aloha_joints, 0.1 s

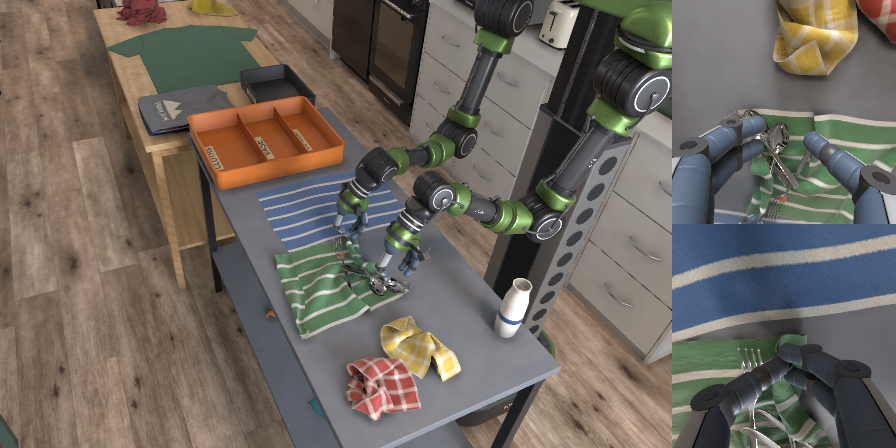R joints -18 9 95 -16 -67 -156, 570 -91 41, 0 0 -100, -100 8 0, 0, tips 0 -5 142, 12 4 145, -12 6 145. L joints -8 12 108 -9 -81 -168, 578 168 133, 0 0 -100, 99 11 0, 34, tips 0 26 146, 12 -25 147, -12 -25 147. Torso joints 677. Base. Camera 1150 924 1083, -35 -67 -65, -90 42 5
[-0.141, 0.204, 1.886, -0.160, -1.408, -2.924, 0.27, 0.000, 0.026, 0.146, 0.012, -0.025, 0.147, -0.012, -0.025, 0.147, -0.314, 0.158, 1.667, -0.272, -1.173, -2.726, 0.00, 0.000, -0.005, 0.142, 0.012, 0.004, 0.145, -0.012, 0.006, 0.145, 0.677, 0.000, 0.000, 0.000]

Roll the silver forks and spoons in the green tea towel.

[-0.141, 0.205, 1.885, -0.160, -1.408, -2.924, 0.27, 0.000, 0.026, 0.146, 0.012, -0.026, 0.147, -0.012, -0.025, 0.147, -0.320, 0.131, 1.717, -0.273, -1.199, -2.727, 0.00, 0.000, 0.008, 0.135, 0.012, -0.007, 0.140, -0.012, -0.005, 0.140, 0.677, 0.000, 0.000, 0.000]
